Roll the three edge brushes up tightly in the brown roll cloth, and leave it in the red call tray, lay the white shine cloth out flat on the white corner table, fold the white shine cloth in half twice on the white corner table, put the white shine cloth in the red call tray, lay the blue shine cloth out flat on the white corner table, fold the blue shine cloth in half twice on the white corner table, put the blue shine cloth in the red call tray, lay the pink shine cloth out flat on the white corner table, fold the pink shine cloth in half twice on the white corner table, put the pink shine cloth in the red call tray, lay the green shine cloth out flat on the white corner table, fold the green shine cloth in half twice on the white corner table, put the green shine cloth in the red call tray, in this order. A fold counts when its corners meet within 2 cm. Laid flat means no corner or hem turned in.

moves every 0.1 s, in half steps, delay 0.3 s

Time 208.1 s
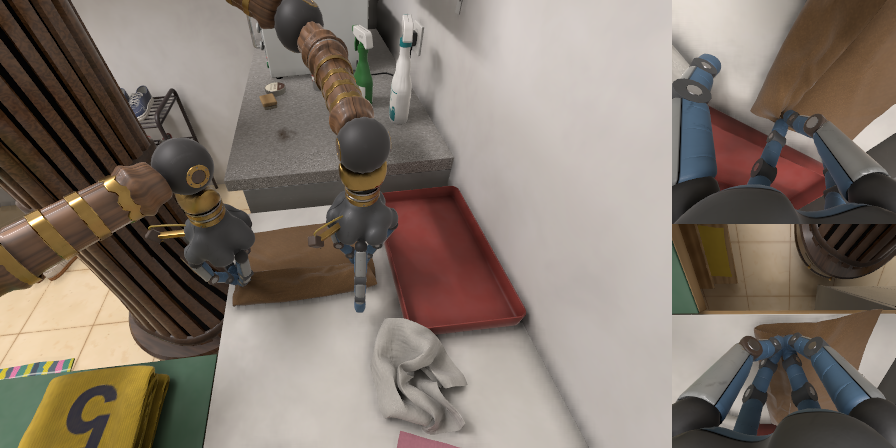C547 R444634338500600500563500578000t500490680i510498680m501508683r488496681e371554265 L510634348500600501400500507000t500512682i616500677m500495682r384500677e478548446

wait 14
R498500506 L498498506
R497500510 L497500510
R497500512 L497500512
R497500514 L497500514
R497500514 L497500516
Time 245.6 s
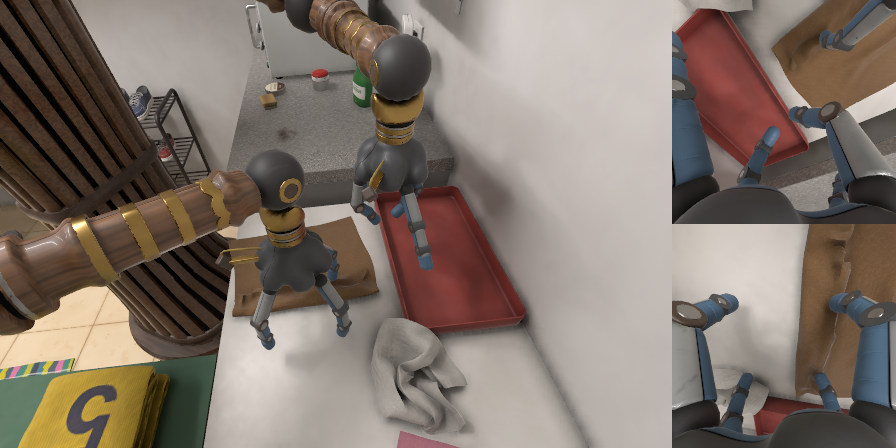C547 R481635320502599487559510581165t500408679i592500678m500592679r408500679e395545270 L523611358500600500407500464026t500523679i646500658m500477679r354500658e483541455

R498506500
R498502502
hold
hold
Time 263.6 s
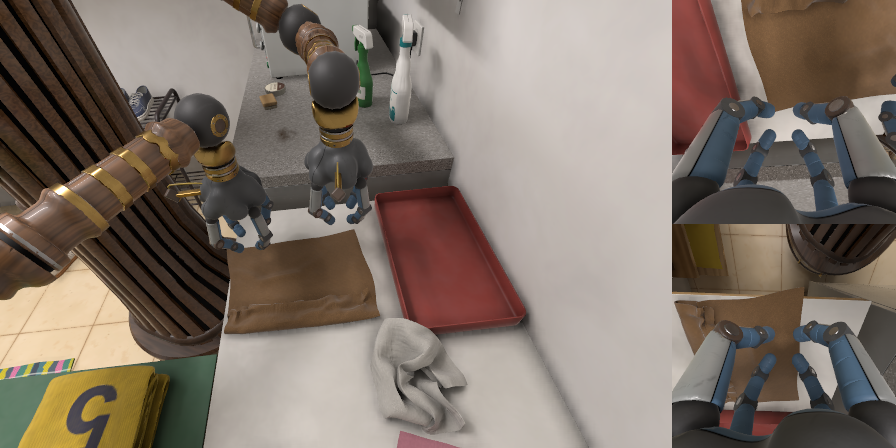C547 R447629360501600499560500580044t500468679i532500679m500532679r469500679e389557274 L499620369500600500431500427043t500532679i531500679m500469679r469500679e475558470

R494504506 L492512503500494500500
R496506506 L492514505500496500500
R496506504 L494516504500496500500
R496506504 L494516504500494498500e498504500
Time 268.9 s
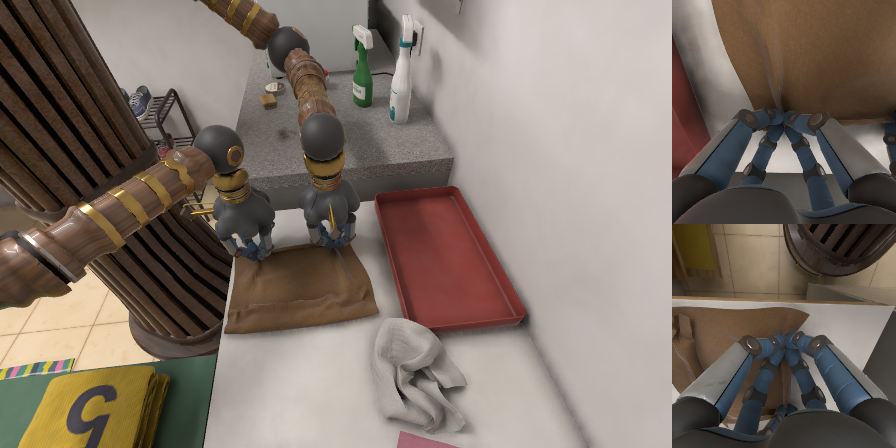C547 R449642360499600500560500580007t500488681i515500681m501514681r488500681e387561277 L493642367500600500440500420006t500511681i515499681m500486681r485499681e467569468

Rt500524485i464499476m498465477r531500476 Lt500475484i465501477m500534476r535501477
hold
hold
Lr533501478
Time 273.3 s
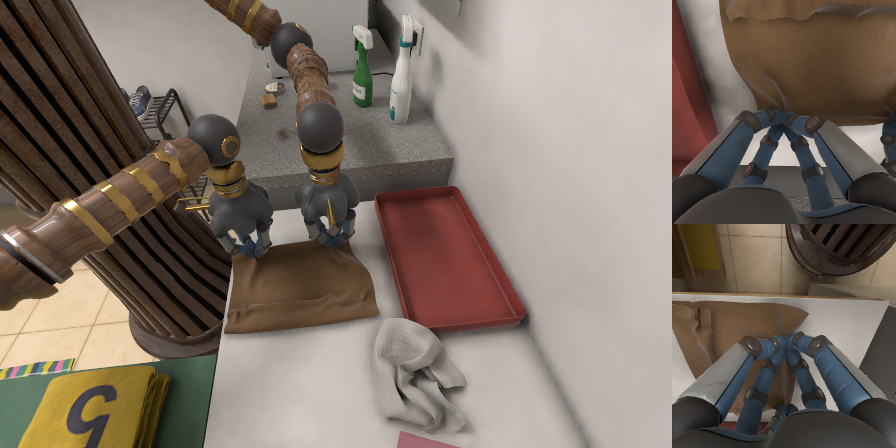C547 R449636357499600500560501580003t500490680i513501681m501513680r490500680e387558275 L493636364500600500440500420002t500510680i514499680m500488680r486499680e469566465

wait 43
R498492496 L500492496
R499484488e497486488 L499484488
R501478482e497482484 L501476482
R500474480e497482484 L500472480
R500472478 L500468476
R502470476 L502466472
R502468472500500500500 L502468472
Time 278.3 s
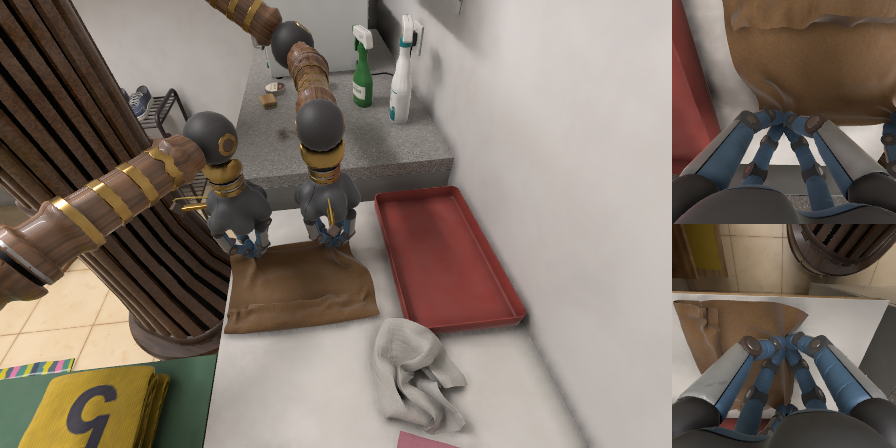C547 R450632354500600500560500580003t500490680i513501681m501513680r490500680e386555272 L493632361500600500440500420002t500510680i514499680m500488680r486499680e471564462

R500470472 L502468472e514474469
R500476472 L502472472
R502478474 L502476470
R502482474 L502480472
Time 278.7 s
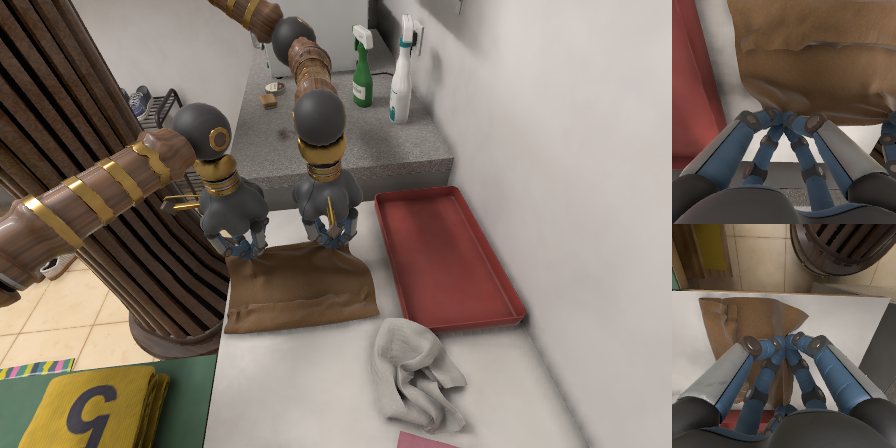C547 R450626348500600500560500580003t500490680i513501681m501513680r490500680e383551268 L494625354500600500440500420002t500510680i514499680m500488680r486499680e473559455

R502484474502500500500 L502482472498500498500
R502486472 L502484470496502498500
R502486470502502500500 L502484470
R502488470504502500500 L502484470
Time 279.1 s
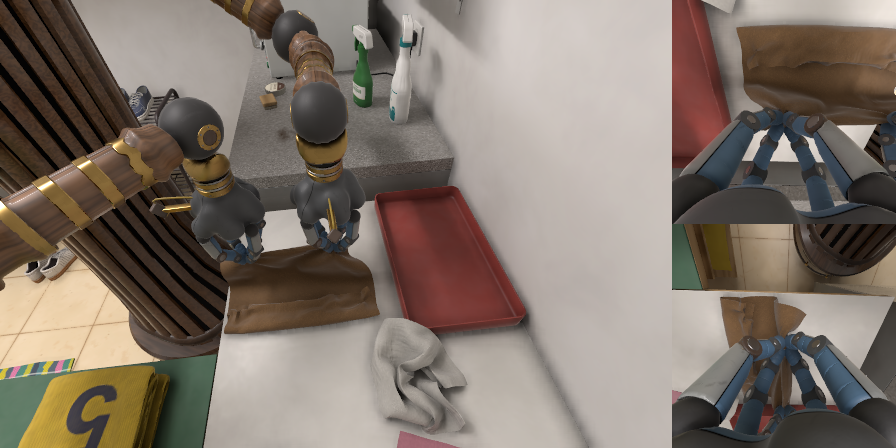C547 R451622341499600501560500580003t500490680i513501681m501513680r490500680e380548264 L495621347500600500440500420002t500510680i514499680m500488680r486499680e474555449

R502488470506502500500 L501486468496502498500
R502490470506502500500 L503488468494502498500e502484472
R502492470506500500500 L504490470e502482472
R502494470506500502500 L504492470496502500500e500484470
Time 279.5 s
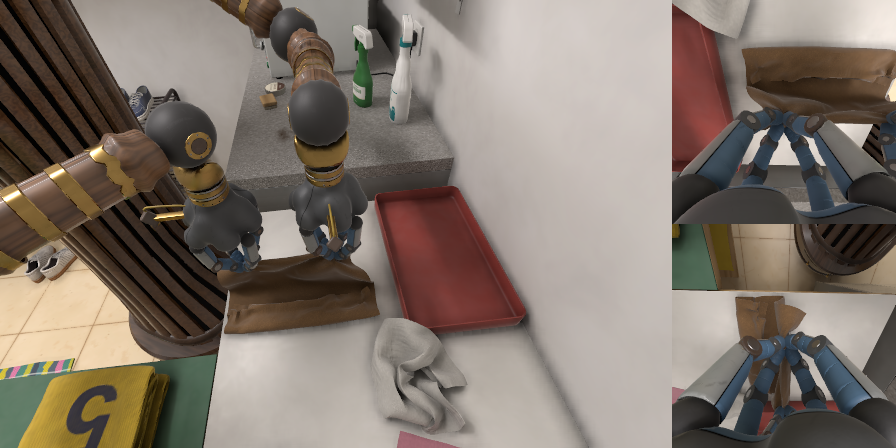C547 R451619334500600504561497579003t500490680i513501681m501513680r490500680e374546261 L495618339500600499439499421002t500510680i514499680m500488680r486499680e474553442

R504496470506502502500 L501494468494502500500
R504498472506502500500 L501498468494500498500
R502502472506502500500 L502502470496500498500
R500506470506502502500e481496493 L500504470494502498500
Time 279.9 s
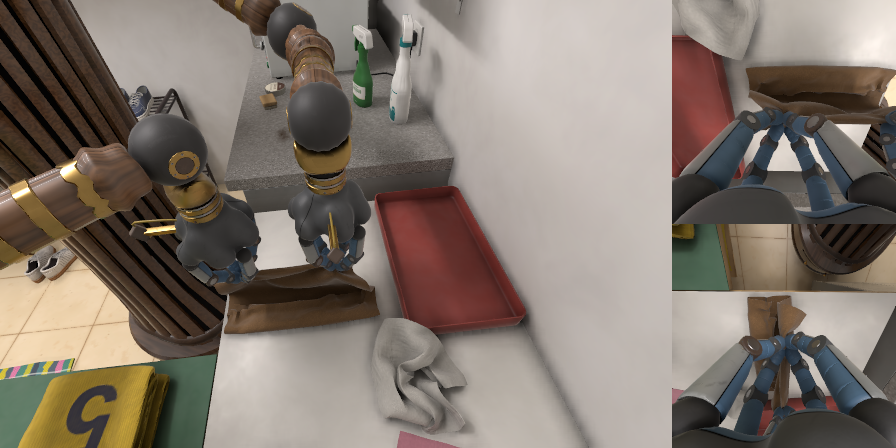C547 R452618327499600509562494578003t500490680i513501681m501513680r490500680e368545259 L497616332500600496438497422002t500510680i514499680m500488680r486499680e474550437

R500508470508500501500e482496495 L502508470494502498500
R502512470510500501500 L502512470494502498500
R502514470510502499500 L502514470494500498500
R502514472508502499500 L502516470494500498500
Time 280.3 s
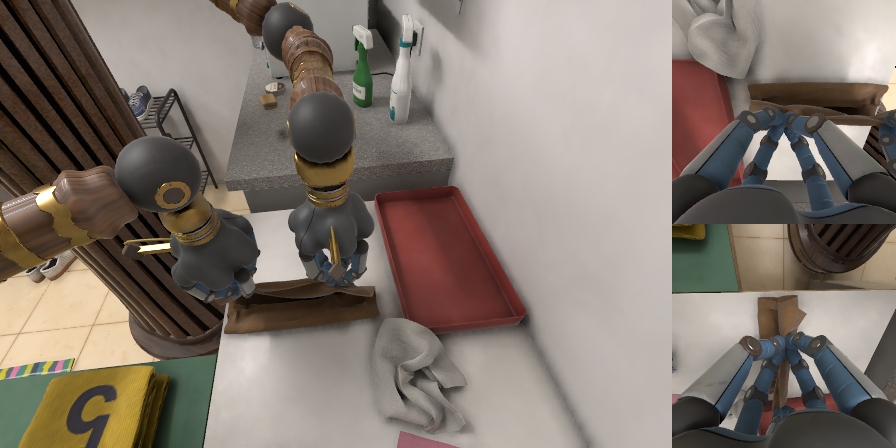C547 R453619320499599514563490577003t500490680i513501681m501513680r490500680e363544257 L497617324501600492437494422002t500510680i514499680m500488680r486499680e473548431

R502514472508500501500 L502514472494500498500
R500514476510500501500 L502514476494500498500
R500514476508500499500 L502514478494500498500
R500514478508500499500 L500514478
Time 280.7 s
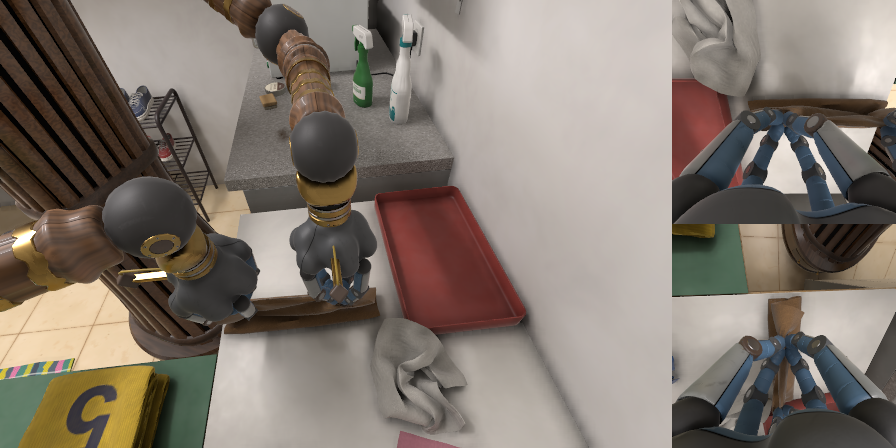C547 R454622313498598521563485576003t500490680i513501681m501513680r490500680e359546258 L498621316501599489437492423002t500510680i514499680m500488680r486499680e470548425

R500514480508500501500 L498514480496502498500
R500514480508500501500 L500514480496500498500
R500516478508500501500 L500516480496500498500
R500518480508500501500 L501516482496500498500
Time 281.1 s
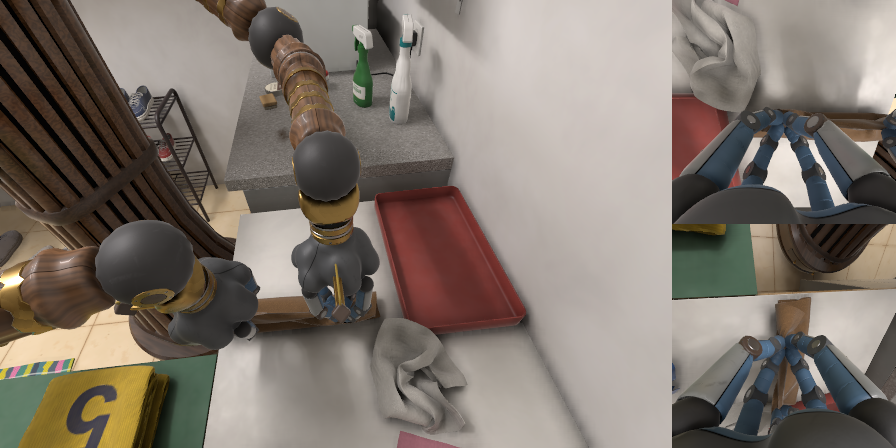C547 R454626308498596528563480575003t500490680i513501681m501513680r490500680e356548258 L499625311501599486437490423002t500510680i514499680m500488680r486499680e467548421

R500516480508500499500 L501514482496500498500
R501516482508500499500 L501514484496500498500
R499516484508500499500 L499514484496500498500
R499514488508500501500 L499512488
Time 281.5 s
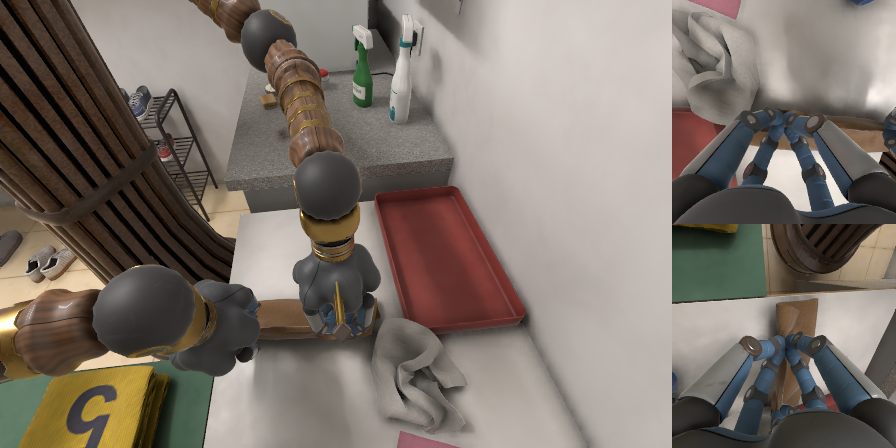C547 R454630303496594535563475573003t500490680i513501681m501513680r490500680e355550259 L499629306502599484436488424002t500510680i514499680m500488680r486499680e465548416

R499510488506502502500 L499510490
R501508492e510500499 L499508492496500500500
R500506494502500500500 L500504496e497492484
L498500500
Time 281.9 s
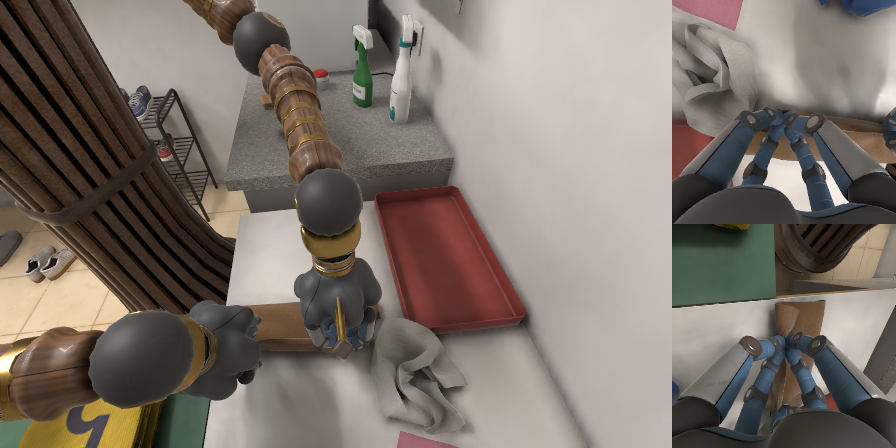C547 R455633299496591541564471571003t500490680i513501681m501513680r490500680e354553261 L499632302502598482436487424002t500510680i514499680m500488680r486499680e462547412

hold
R498498502
hold
hold
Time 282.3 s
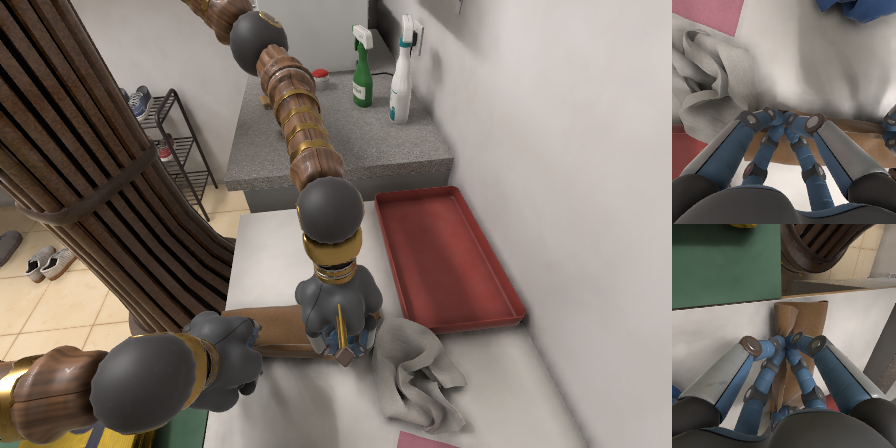C547 R455635298496590542564470571003t500490680i513501681m501513680r490500680e355552260 L499633300502598481436486424002t500510680i514499680m500488680r486499680e462547411

hold
hold
hold
hold
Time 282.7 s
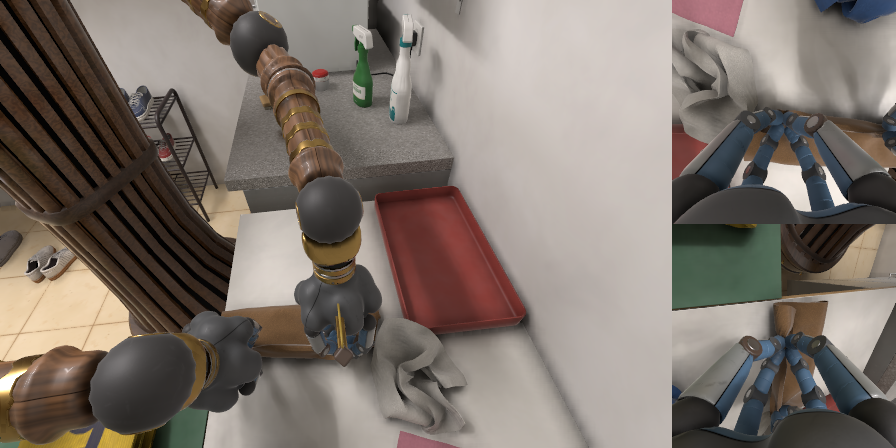C547 R455635298496591542564470571003t500490680i513501681m501513680r490500680e355552260 L499633300502598481436486424002t500510680i514499680m500488680r486499680e462547411

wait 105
R500500500498500500500 L498500504
R500502500494500498500 L498504502
R500504498492500499500 L498506502
R500506496490500499500 L498506502
